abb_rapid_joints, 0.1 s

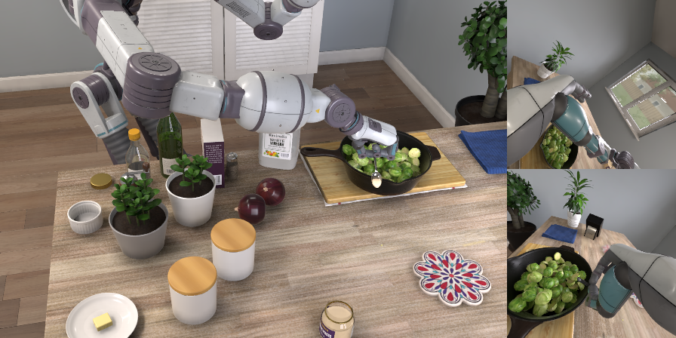R joints 109 34 -100 84 78 -32 35, 864 -12 170, -3 28 -96, 90 43 10, 0, tips 24 45 133, 28 65 136, 9 55 88. L joints 38 45 17 129 69 -59 85, 652 305 509, 40 -90 -16, -91 -41 6, 119, tips 21 13 152, 30 -130 154, 6 -130 154. Torso joints 472. Camera 1230 -1249 1067, -42 68 -61, 84 54 2
T_ROB_R: MoveAbsJ [108.5,34.1,-100.1,83.7,78.0,-32.1,34.6], vmax, fine, tool0;
T_ROB_R: g_MoveTo 0.0;
T_ROB_R: Set_thumb [23.9,45.0,133.0];
T_ROB_R: Set_index [27.8,64.9,135.7];
T_ROB_R: Set_middle [9.1,54.6,87.8];
T_ROB_L: MoveAbsJ [37.5,44.9,17.4,128.7,68.9,-59.4,85.2], vmax, fine, tool0;
T_ROB_L: g_MoveTo 119.0;
T_ROB_L: Set_thumb [21.4,13.5,151.9];
T_ROB_L: Set_index [29.9,-129.6,153.6];
T_ROB_L: Set_middle [5.8,-130.1,154.5];
Set_torso [471.8];

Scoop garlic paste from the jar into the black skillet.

T_ROB_R: MoveAbsJ [107.4,30.7,-98.7,83.1,82.5,-31.9,29.3], vmax, fine, tool0;
T_ROB_R: Set_thumb [24.9,48.0,131.7];
T_ROB_R: Set_index [28.8,62.0,134.3];
T_ROB_R: Set_middle [9.1,54.6,88.0];
T_ROB_L: MoveAbsJ [37.3,44.8,17.4,128.6,68.9,-59.4,85.0], vmax, fine, tool0;
Set_torso [472.8];
